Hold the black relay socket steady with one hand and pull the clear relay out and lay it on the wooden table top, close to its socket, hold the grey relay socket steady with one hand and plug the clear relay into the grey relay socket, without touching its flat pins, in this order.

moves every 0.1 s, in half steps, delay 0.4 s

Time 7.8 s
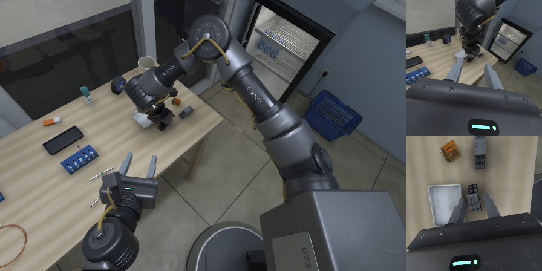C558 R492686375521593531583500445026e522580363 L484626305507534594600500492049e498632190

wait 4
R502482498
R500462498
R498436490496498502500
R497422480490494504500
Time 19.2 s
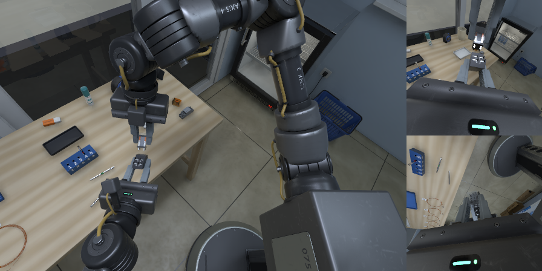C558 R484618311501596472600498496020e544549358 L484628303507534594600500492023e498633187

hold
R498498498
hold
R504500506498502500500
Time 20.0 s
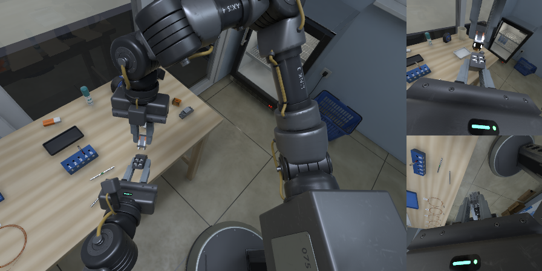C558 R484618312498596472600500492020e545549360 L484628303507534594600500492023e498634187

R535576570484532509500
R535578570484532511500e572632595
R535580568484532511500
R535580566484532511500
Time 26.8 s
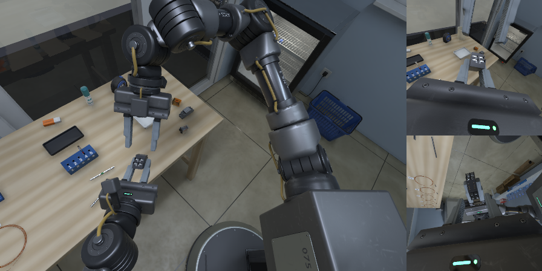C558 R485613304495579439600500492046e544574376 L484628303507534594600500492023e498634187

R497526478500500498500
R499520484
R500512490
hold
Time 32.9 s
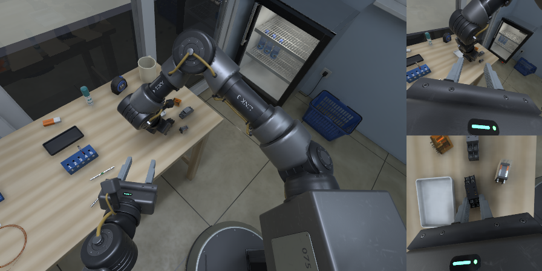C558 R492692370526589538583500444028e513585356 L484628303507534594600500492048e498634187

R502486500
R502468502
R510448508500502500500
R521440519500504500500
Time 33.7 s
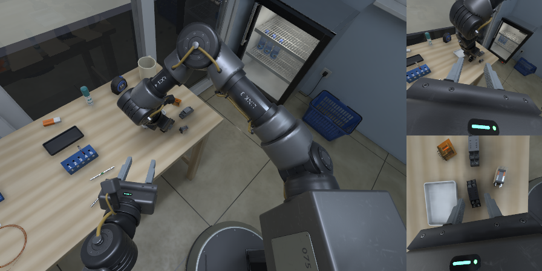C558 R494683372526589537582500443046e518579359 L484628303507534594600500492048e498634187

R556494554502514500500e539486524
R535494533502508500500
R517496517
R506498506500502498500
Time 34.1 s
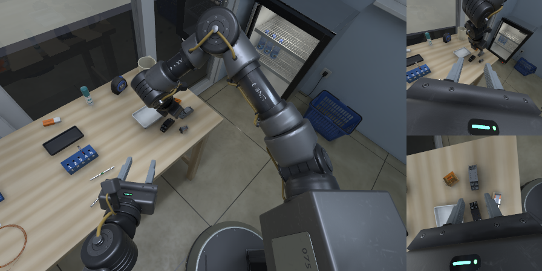C558 R507679385531588535575500434046e528575367 L484628303507534594600500492048e498634187

hold
hold
R500500498
hold
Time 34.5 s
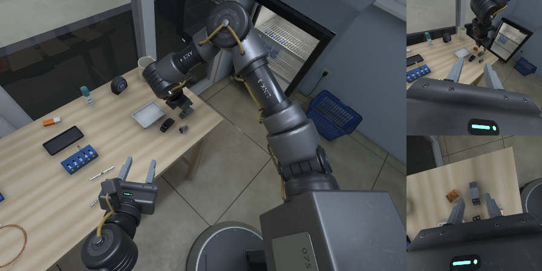C558 R511678389532588534573500431046e532574369 L484628303507534594600500492048e498634187

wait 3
R500508498
R500520498
R500538500
R500550500
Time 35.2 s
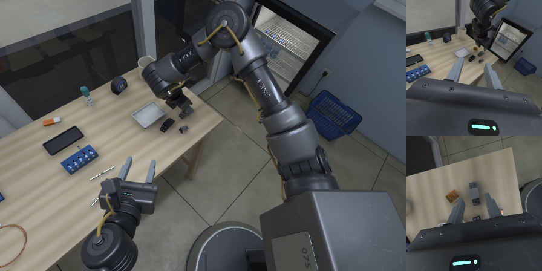C558 R511679389533588534573500431046e532574369 L484628303507534594600500492048e498634187

R500550500500502500500
R500542498
R500528498
R500518498500500502500
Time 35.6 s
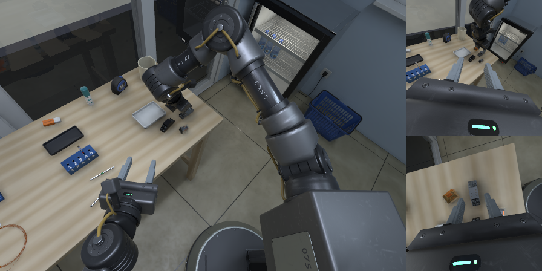C558 R511685389533588534573499431046e529578369 L484628303507534594600500492048e498634187

hold
R502502500
hold
R500500500500500500460
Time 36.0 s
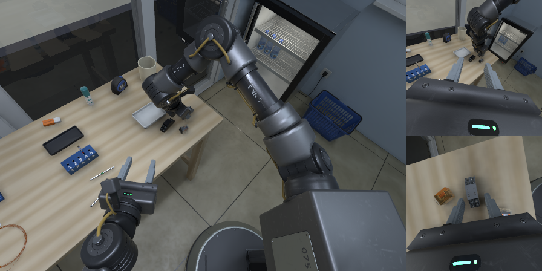C558 R511692389533588534572500431046e527583369 L484628303507534594600500492048e498634187

R500500500500500500460
R500498500500500500460
hold
R500500500500500500470
hold
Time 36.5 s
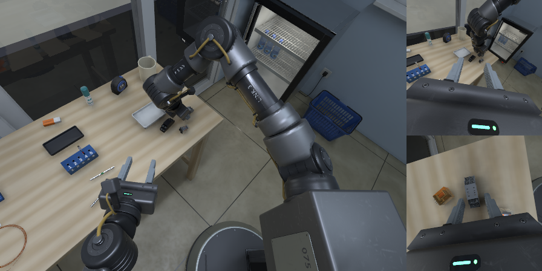C558 R511692389533588534572500431046e527583369 L484628303507534594600500492048e498634187

hold
hold
hold
hold
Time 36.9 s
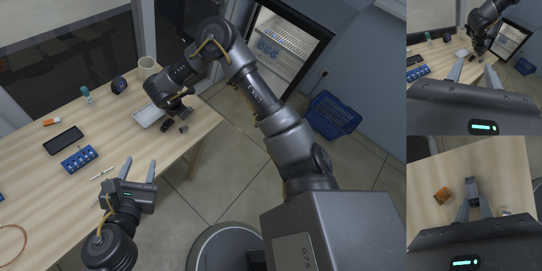C558 R511692389533588534572500431023e527583369 L484628303507534594600500492048e498634187

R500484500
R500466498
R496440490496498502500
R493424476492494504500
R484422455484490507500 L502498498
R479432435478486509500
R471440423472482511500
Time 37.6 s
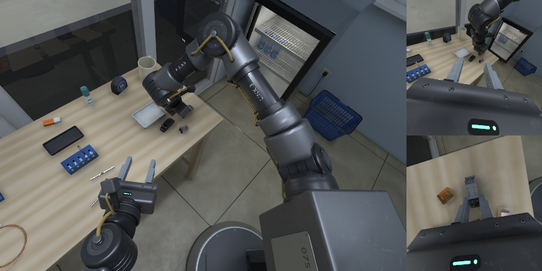C558 R511686388532589533572500431023e529579369 L484628303507534594600500492048e498634187

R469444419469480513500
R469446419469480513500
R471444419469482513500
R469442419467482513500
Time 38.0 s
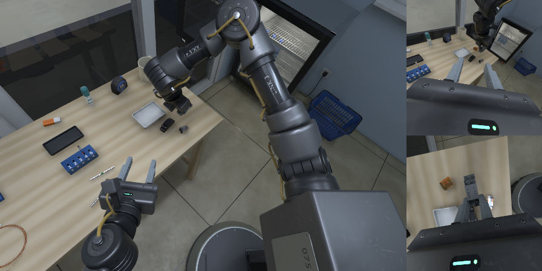C558 R507672377523595523579495439023e538568370 L484628303507534594600500492048e498634187

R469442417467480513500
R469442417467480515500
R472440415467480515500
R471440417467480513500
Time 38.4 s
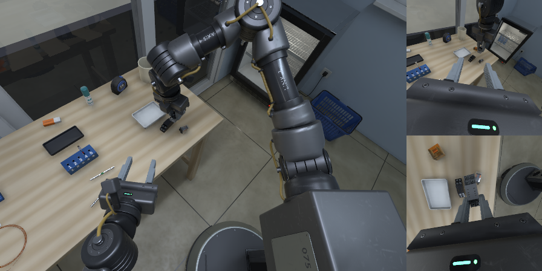C558 R501660360512599504587491451023e546563371 L484628303507534594600500492048e498634187

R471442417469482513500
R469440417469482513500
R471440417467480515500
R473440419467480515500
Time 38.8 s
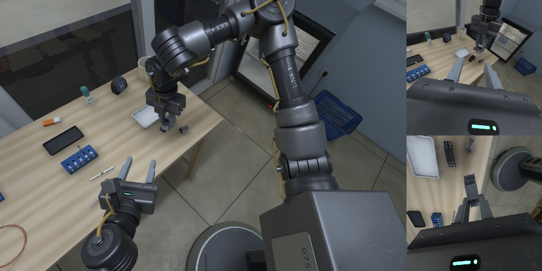C558 R495648344504599484594491466023e551561372 L484628303507534594600500492048e498634187

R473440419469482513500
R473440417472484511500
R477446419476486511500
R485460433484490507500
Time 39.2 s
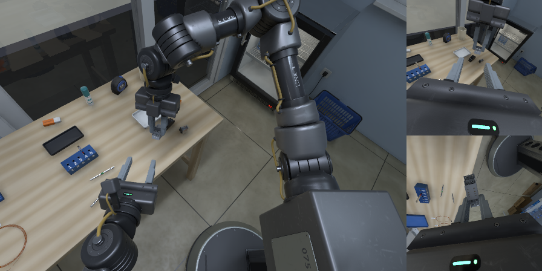C558 R489636327498593463598494481023e552561373 L484628303507534594600500492048e497634187

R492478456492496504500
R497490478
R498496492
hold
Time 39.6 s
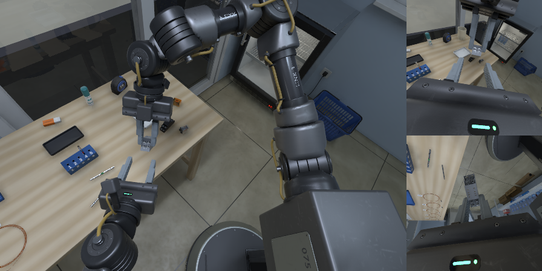C558 R485626311497586449600499492023e550561372 L484628303507534594600500492048e497634187

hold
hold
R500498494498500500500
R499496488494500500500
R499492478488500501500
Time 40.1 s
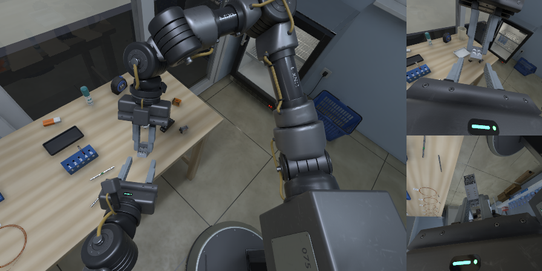C558 R485624309496585447600499492023e549561371 L484628303507534594600500492048e498634187

R497488470484500501500
R497486466482500501500
R497486466484500501500
R497490474486500501500
R499492482490500502500
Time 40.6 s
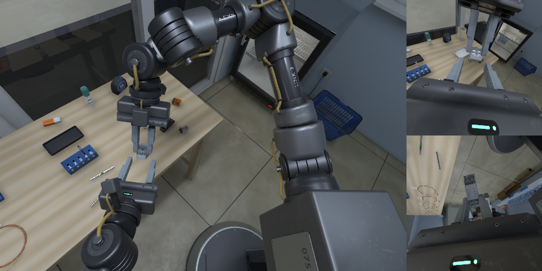C558 R484623305496582443600499492023e549563373 L484628303507534594600500492048e497634187

hold
R500498496
hold
L500500500500500500460
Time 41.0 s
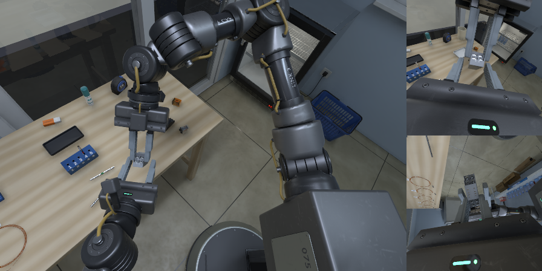C558 R484621299496576435600499492023e548567374 L484628303507534594600500492048e497634187

L500500500500500500460
L500500500500500500460
L500498498500500500469
L502498498
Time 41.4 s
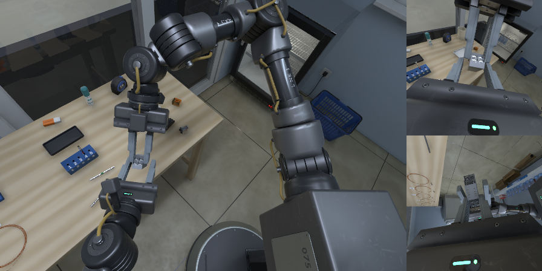C558 R484621299495575434600499492023e548567375 L484628303507534594600500492048e498634187

hold
hold
hold
R500500500500500500523
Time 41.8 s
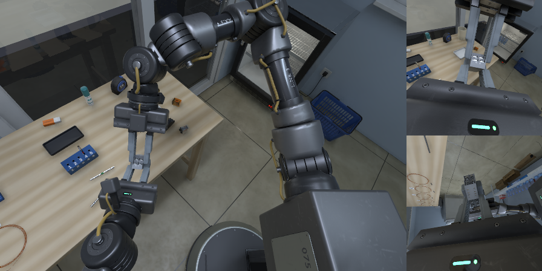C558 R484621299496575434600499493023e548567375 L484628303507534594600500493023e497633187

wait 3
L500500500
hold
R502494504
R501486512
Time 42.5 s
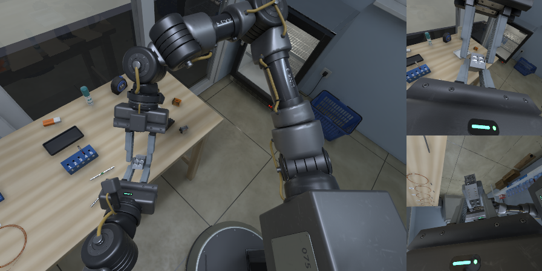C558 R484621299496575433600499493046e548567375 L484628303507534594600500492023e497633187

R505478528500502500500
R508478546500506500500
R515496561500514502500e543530534
R525530567498522502500e554558548
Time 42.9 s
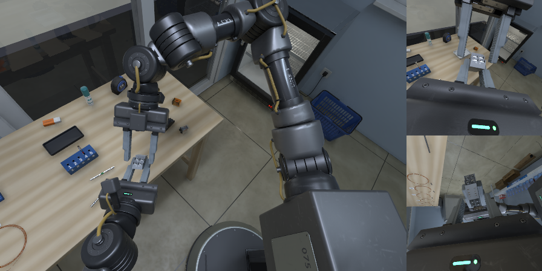C558 R484619300496575434600499493046e549567375 L484628303507534594600500492023e498634187

R531560573498528502500e564584557
R533574575498530502500
R533576573498530502500
R535578572498532502500
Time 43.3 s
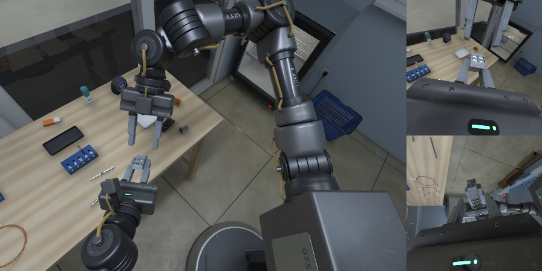C558 R487619311489574434599500483046e557572381 L484628302507534594600500492023e498633187

R535578572498532502500
R533580573498532502500e542680512
R531578573498532500500e544660494
R535580576498532500500e559624486
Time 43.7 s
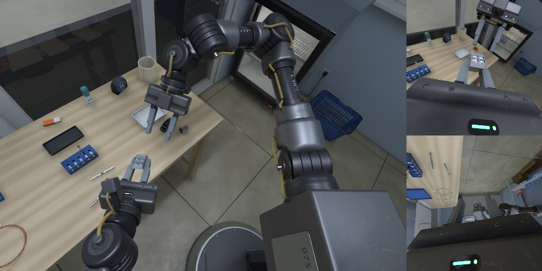C558 R493634326473572436593501463046e571597392 L484628303507534594600500492023e497633187

R537578574498532500500e579594481
R537578576500532500500e593568480
R535576578500534502500e599546478
R535578580498534502500e605528476
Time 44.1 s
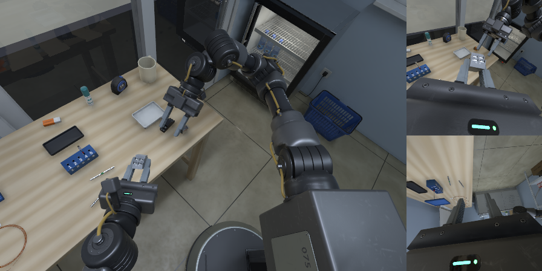C558 R499650341459570441582501443046e581630392 L484628303507534594600500492023e498633187

R533576577498532502500e599512476
R533576573498530502500e583520471
R526564559500524502500e557526472
R518550539500516500500
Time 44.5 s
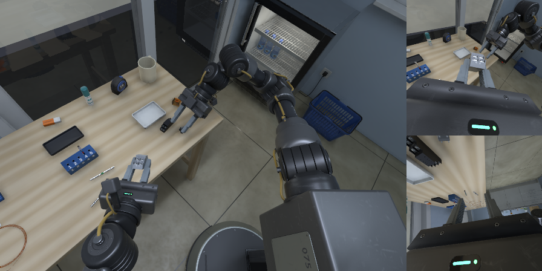C558 R506666356446568451567500426046e600641387 L484628303507534594600500492023e498633187

R509530518500508500500
hold
R500502502
hold
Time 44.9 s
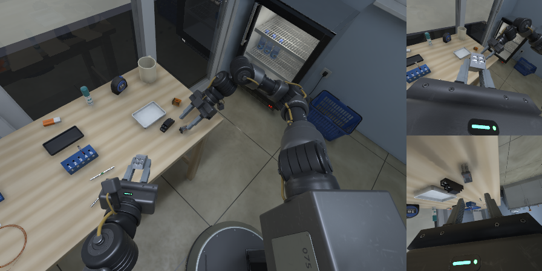C558 R512679368438567459554500416046e613645382 L484628303507534594600500492023e498633187

hold
R500506498
R498516498
R498532500
R498542500502500500500
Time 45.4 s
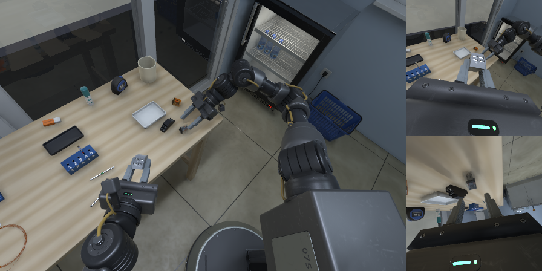C558 R512681369437567460553499415046e614646381 L484628303507534594600500492023e498633187

R500542500
R500534500
R500524500
R500514500
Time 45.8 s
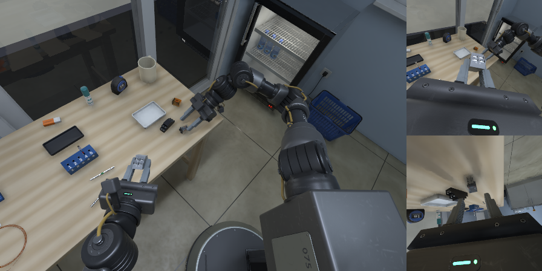C558 R512686369437567460553500415046e614648381 L484628303507534594600500492023e498633187

hold
hold
R500500498500500500460
R500500498500500500460
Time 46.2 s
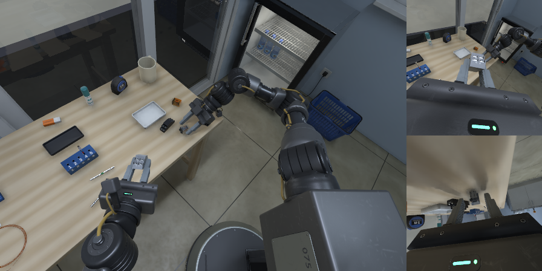C558 R512692369437567461553500415046e614650379 L484628303507534594600500492023e498633187

R500500498500500500460
R500498500500500500461
hold
hold
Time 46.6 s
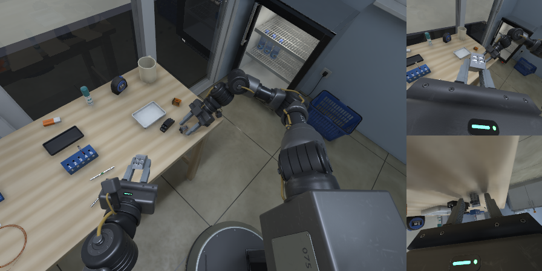C558 R512693369437567461553500415039e614651379 L484628303507534594600500492023e498633187

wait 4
R500484500
R500464498
R496434490502496498500
R491414480504492496500
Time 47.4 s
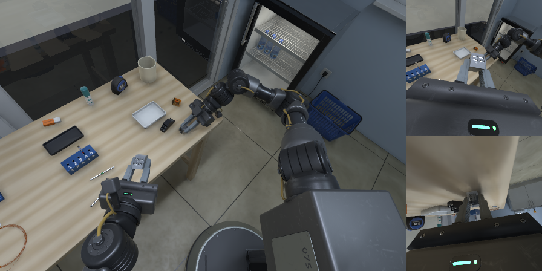C558 R512693369437567461553500415020e614650379 L484628303507534594600500492023e498633187

R480406461508482494500
R470410445512472493500
R465416434516466491500
R465416430516466489500
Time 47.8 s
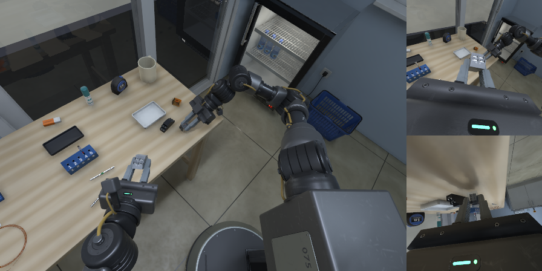C558 R511683368438568461554501416020e612645382 L484628303507534594600500492023e498633187

R465418430516466489500
R467416431516464489500
R467416433516466489500
R467416435514466491500
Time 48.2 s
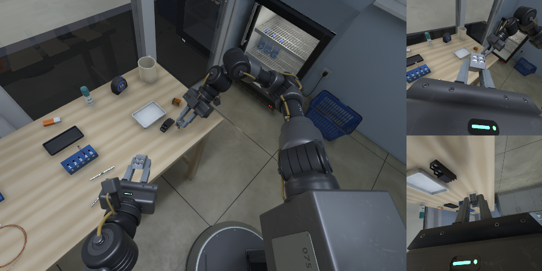C558 R506666357450575457569505428020e595630391 L484628303507534594600500492023e498633187

R465416432514466491500
R465416432516466489500
R465416432516466489500e410360450
R465416432516466489500e425348433
